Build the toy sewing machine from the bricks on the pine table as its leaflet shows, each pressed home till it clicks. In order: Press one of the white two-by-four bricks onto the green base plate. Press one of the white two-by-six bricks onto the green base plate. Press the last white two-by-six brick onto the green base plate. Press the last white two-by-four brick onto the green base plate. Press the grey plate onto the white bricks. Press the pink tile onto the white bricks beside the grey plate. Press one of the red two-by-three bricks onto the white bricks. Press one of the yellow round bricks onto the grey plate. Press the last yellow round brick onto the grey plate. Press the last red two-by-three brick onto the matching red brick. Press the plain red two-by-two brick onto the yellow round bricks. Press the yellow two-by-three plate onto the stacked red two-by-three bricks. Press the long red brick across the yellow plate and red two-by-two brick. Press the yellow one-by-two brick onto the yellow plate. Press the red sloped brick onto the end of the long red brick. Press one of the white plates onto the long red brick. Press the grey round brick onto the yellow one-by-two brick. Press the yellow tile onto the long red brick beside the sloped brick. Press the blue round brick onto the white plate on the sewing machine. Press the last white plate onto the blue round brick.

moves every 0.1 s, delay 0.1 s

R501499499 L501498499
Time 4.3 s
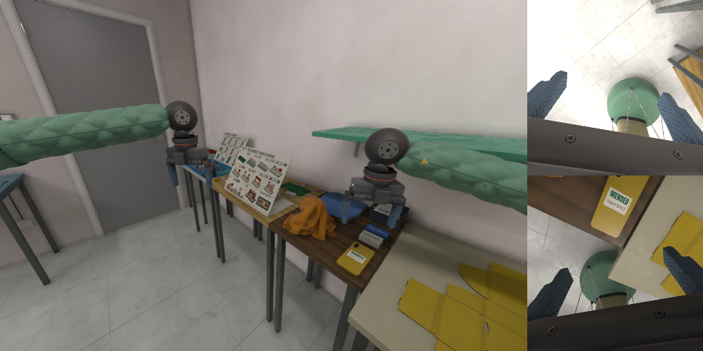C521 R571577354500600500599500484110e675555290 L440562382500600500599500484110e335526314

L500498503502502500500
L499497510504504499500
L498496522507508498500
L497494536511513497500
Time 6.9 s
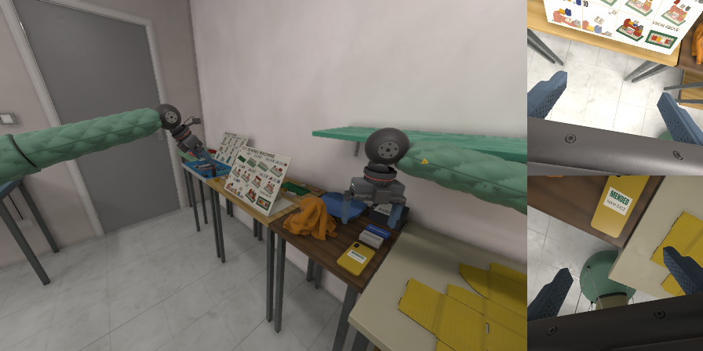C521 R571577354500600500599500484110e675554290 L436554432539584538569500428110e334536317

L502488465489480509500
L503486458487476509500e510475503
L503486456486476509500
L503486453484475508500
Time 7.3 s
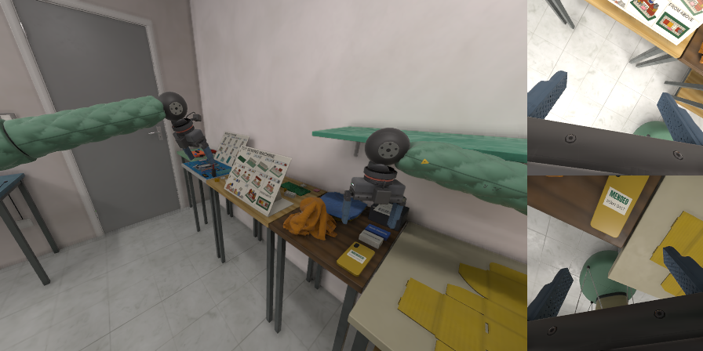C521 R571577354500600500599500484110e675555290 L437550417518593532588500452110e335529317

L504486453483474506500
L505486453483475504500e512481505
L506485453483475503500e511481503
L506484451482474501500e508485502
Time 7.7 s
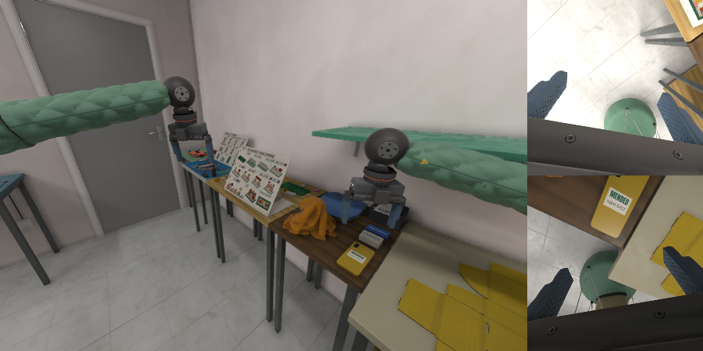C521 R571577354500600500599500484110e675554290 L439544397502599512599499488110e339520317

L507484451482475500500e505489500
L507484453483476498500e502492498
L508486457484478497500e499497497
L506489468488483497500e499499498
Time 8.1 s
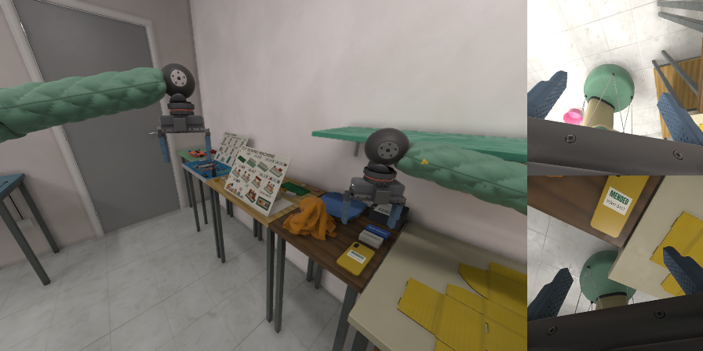C521 R571578354500600500599500484110e675555290 L442538377503599488597500525110e339515315

L504493480492489497500e500500499
L503495490496495498500
hold
hold
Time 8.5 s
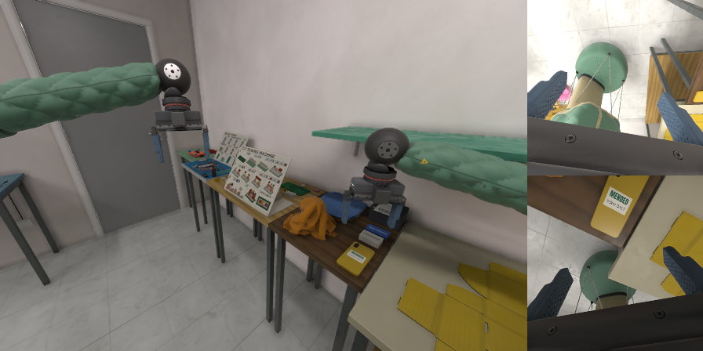C521 R571577354500600500599500484110e675555291 L443536370508598480592500538110e338514312

hold
B500501499
B501504497
B503508494
B504513491
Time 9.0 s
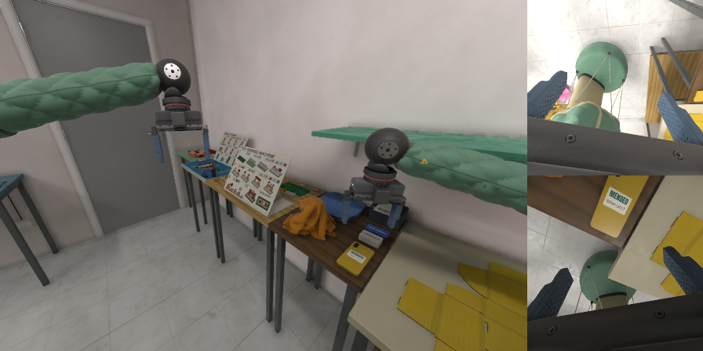C521 R571577354500600500599500484110e675555291 L443535370508597479592500538110e337514313

B506517488
L498499499 B507521485
B508526482
B510530480
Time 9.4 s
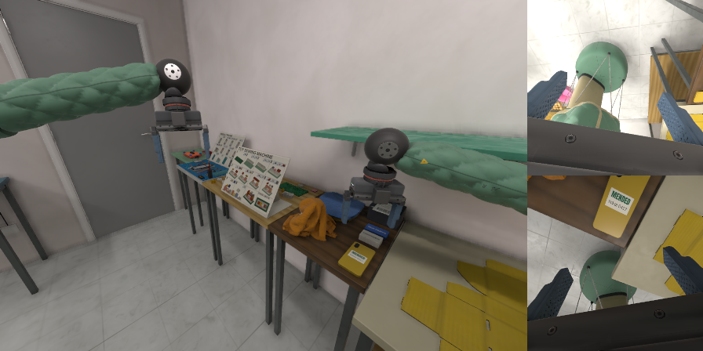C521 R571577354500600500599500484110e674555291 L443536370508597479592500538110e337514313

B512534476
B513537473
B514541471
B515545469
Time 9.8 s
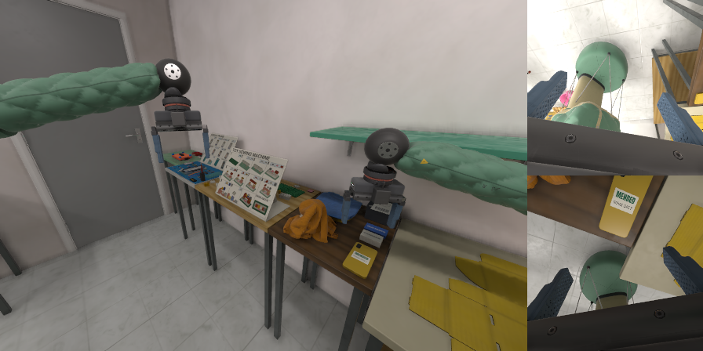C521 R571577354500600500599500484110e675555291 L443536370509597479592500538110e338515313

B517548466
B518551464
B518553463
B520557459
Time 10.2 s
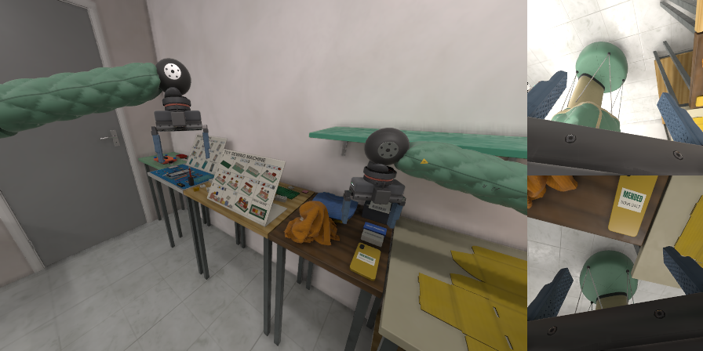C521 R571577354500600500599500484110e675555291 L443536370509597479592500538110e338515313

B521558458
B522561457
B522562456
B522563455
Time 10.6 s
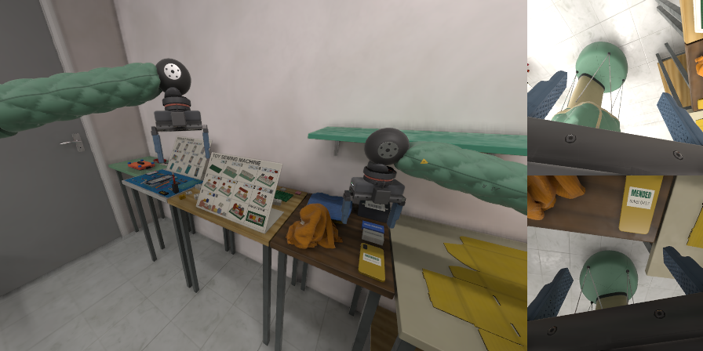C521 R571577354500600500599500484110e675555291 L443535370508597479592500538110e338514313

B523564454
B524566453
B524567452
B524567452
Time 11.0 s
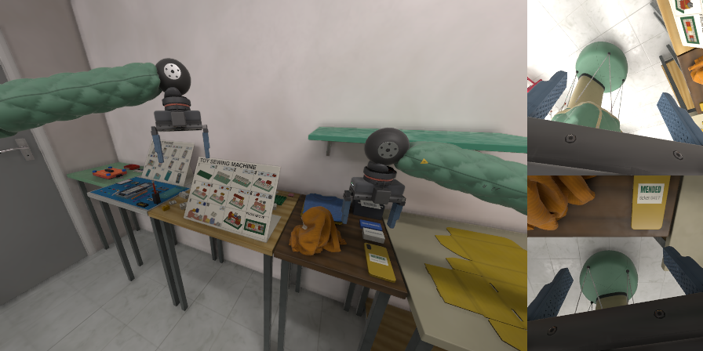C521 R571577354500600500599500484110e675555291 L443535370509597479592500538110e338515313

B524566453
B525567452
B524565453
B524566453
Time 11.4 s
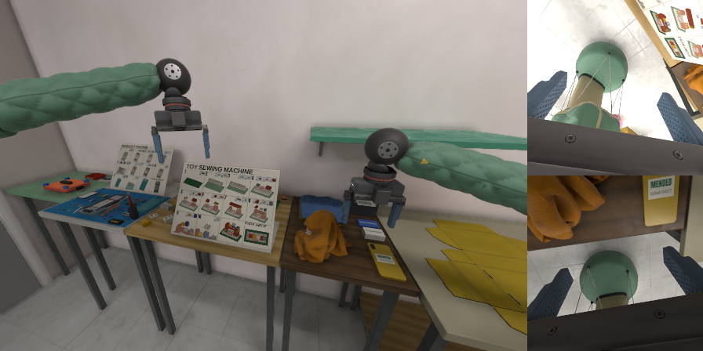C521 R571577354500600500599500484110e675555291 L443536370509597479592500538110e338515313

B523566453
B523565454
B522561457
B522560457
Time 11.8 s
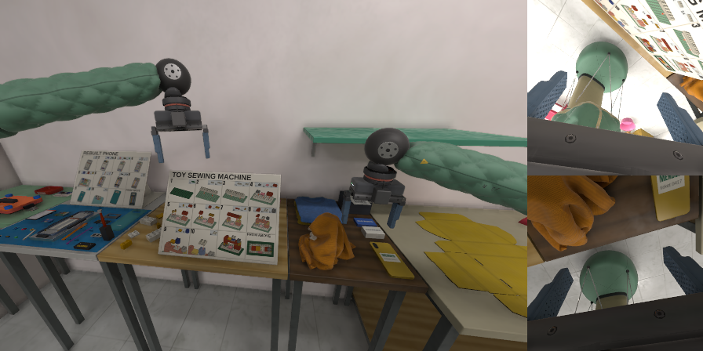C521 R571577354500600500599500484110e675555291 L443536370509597479592500538110e338515313

B521559458
B520557459
B519553462
B518551464
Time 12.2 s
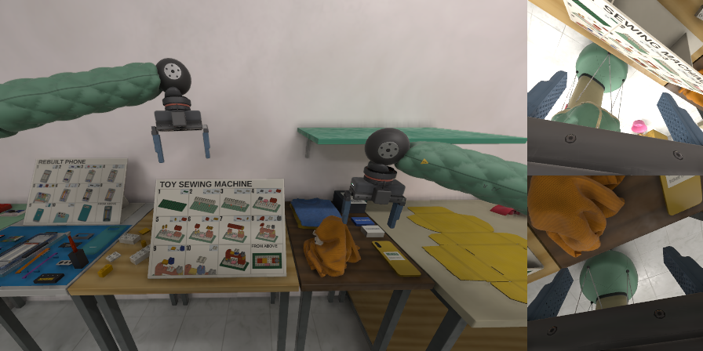C521 R571577354500600500599500484110e675555290 L443536370509597479592500538110e338514312

B517548466
B516546467
B514541471
B513538473
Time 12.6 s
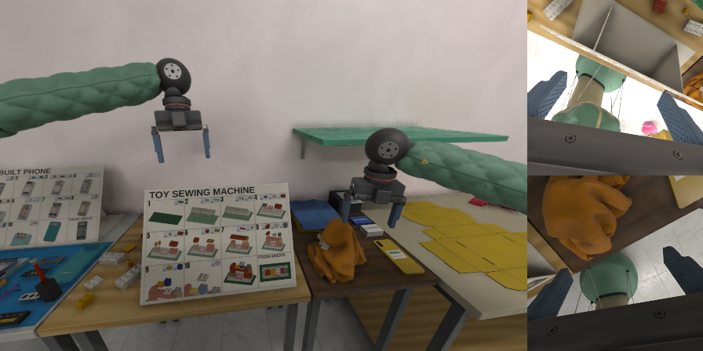C521 R571577354500600500599500484110e675555290 L443536370509597479592500538110e338514312

B511533476
B510530479
B509526482
B507522485
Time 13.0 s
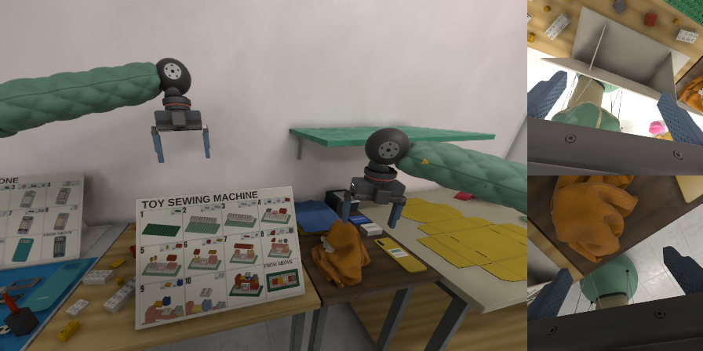C521 R572577354500600500599500484110e675554290 L443536370509597479592500538110e338514312

B505518487
B505514490
B503509494
R501499499 B501504497
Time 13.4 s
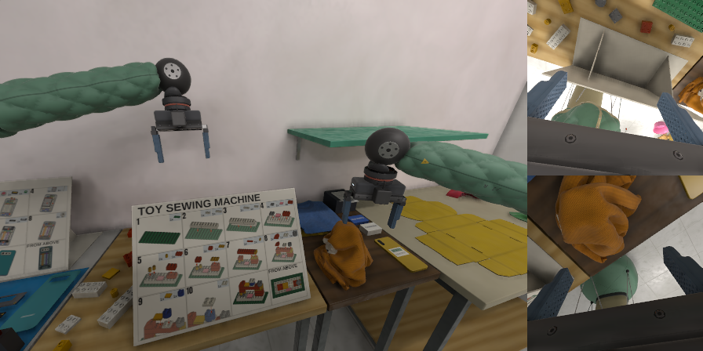C521 R572577354500600500599500484110e675554290 L443536370509597479592500538110e338514312

hold
hold
hold
hold
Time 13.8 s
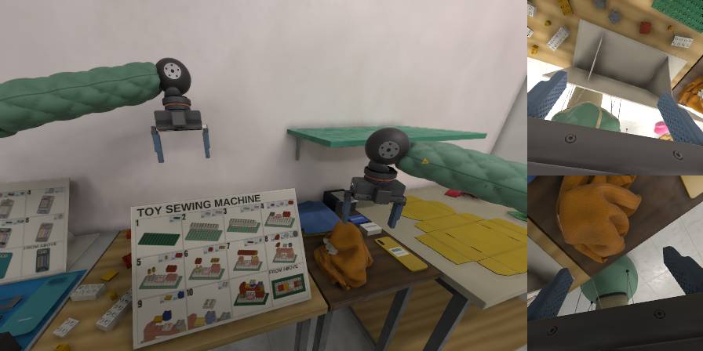C521 R571577354500600500599500484110e675554290 L443535370508597479592500538110e338514313

hold
R501497499 L501496499
R501494498e499497502 L501493498e503494504
R501490498e499493502 L501490498e503490504
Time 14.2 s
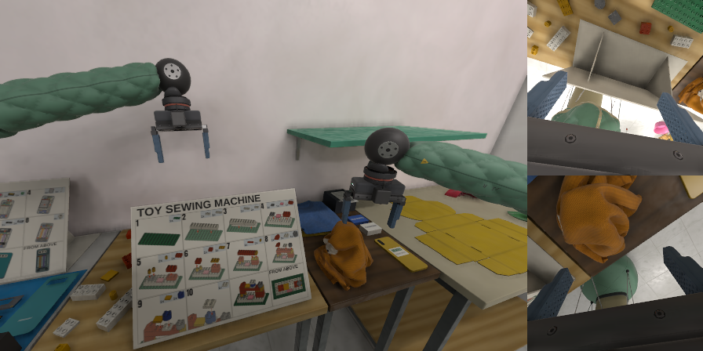C521 R571577354500600500599500484110e675554290 L443535370509597479592500538110e338514312

R500487499e499490503 L501487498e503488505
R500484499e498487503 L501484499e503486505
R500481499e499484503 L500481499e503482504
R501478499e499482502 L500478498e503479504
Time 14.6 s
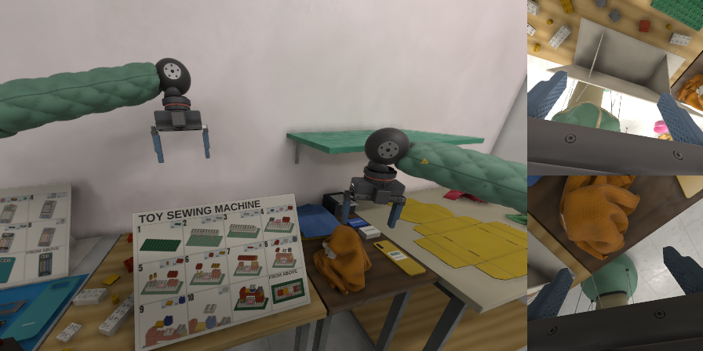C521 R571577354500600500599500484110e675554290 L443535370509597479592500538110e338515313

R501475499e498480503 L501475498e504478505
R500472499e498479503 L501471499e505476505
R500474499e498480503 L501473499e505478505
R501479499e499483503 L500479499e504481505
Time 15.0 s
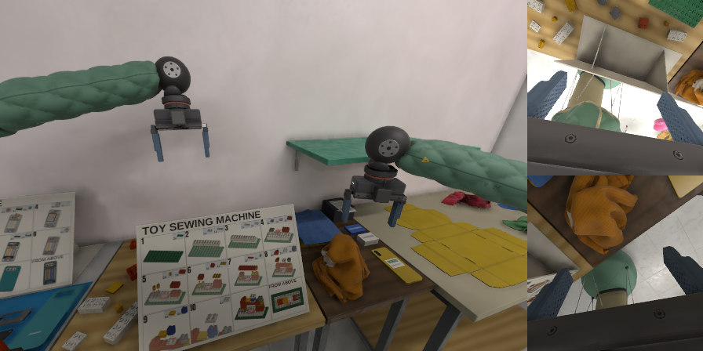C521 R571576354500600500599500484110e675554290 L443534370509597479592500538110e338514312

R501479499e499483503 L500480498e503481505
R500478499e499481503 L501478498e503479505
R500478498e499481503 L501478498e504478505
R500478498e499481502 L500477499e504478504
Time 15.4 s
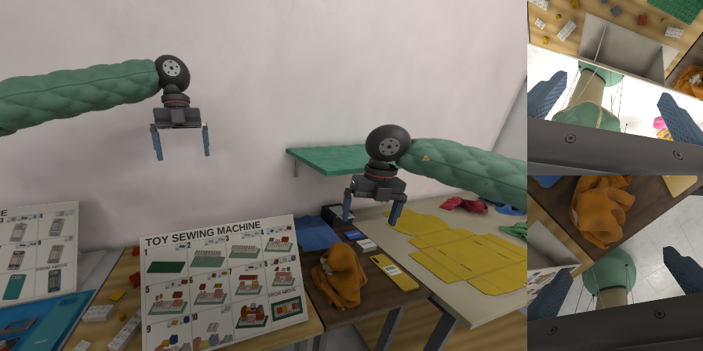C521 R571576354500600500599500484110e675554290 L443534370509597479592500538110e338514312

R501479499e498483503 L500478499e504480505
R501478499e498482503 L501478498e504480505
R500478499e498482503 L501479498e504480505
R500479499e498483503 L501479498e504480505
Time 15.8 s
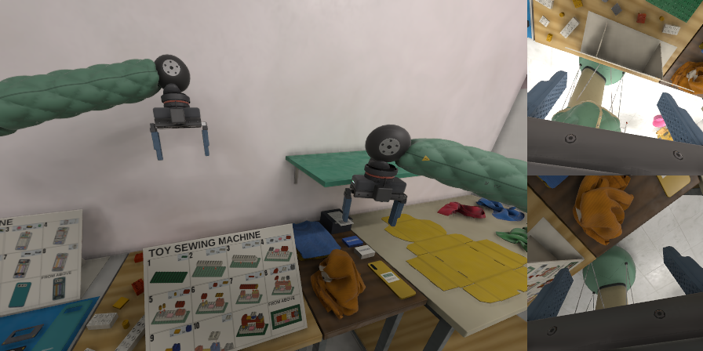C521 R571575354500600500599500484110e675554290 L443534370509597479592500538110e338514312

R501480499e499483503 L501479499e504480505
R501479498e499483502 L501479499e504480505
R501481498e499484503 L500481498e503482505
R500479499e498482503 L500478498e503480505
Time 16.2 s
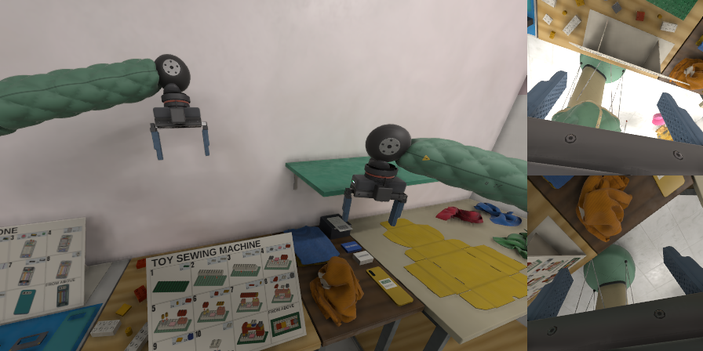C521 R571575354500600500599500484110e675554290 L443534370509597479592500538110e338514312

R500479499e498482503 L501478499e504479505
R500478498e498482503 L501478499e504479505
R501479498e498483503 L501479498e504480505
R501479499e498483503 L501479498e504480505
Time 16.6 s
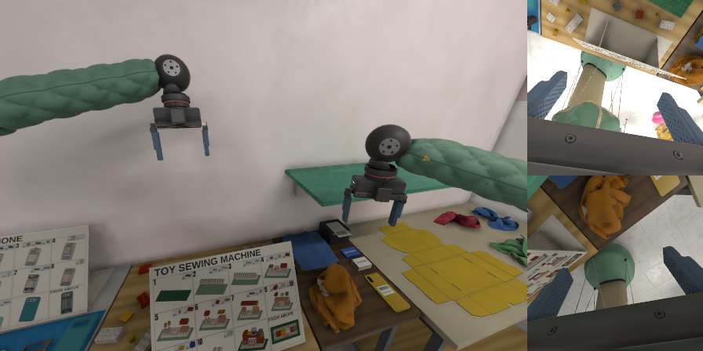C521 R571575354500600500599500484110e675554290 L443534370509597479592500538110e338514312

R501479499e498483503 L501479498e504480505
R500479499e498483503 L500479499e504480505
R500480498e498483503 L500479498e504481505
R500481499e498484503 L501481498e504482506
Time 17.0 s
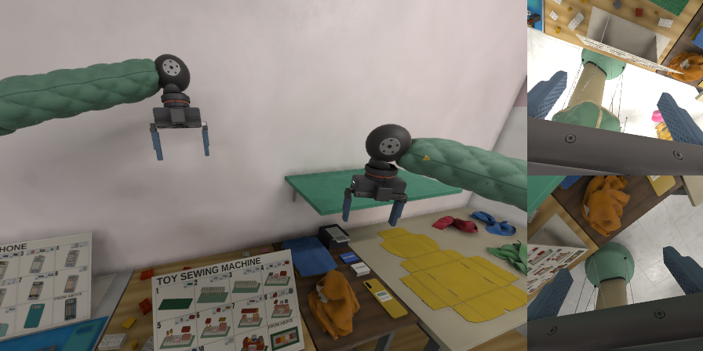C521 R571575354500600500599500484110e675554290 L443534370509597479592500538110e338514312

R501480499e498484503 L501480498e504481506
R501479499e498483503 L501479499e504479506
R501477498e498481503 L501477499e504478505
R501479498e498482503 L501478498e504479505
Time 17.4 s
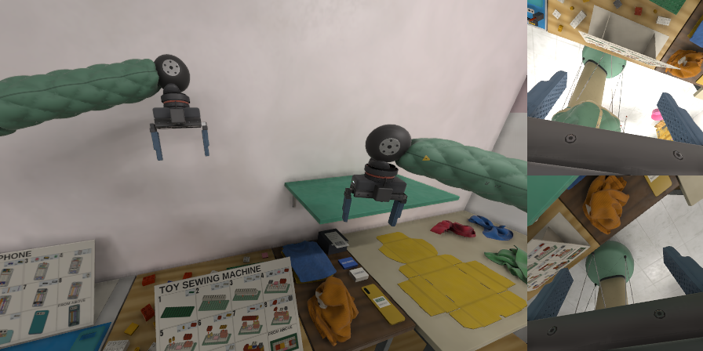C521 R571576354500600500599500484110e675554290 L443534370509597479592500538110e338514312

R500479498e498482503 L501478498e504479505
R500480498e498483503 L500479498e504481506
R501477499e498481503 L500477499e504479506
R501477499e498481503 L501478499e504478505
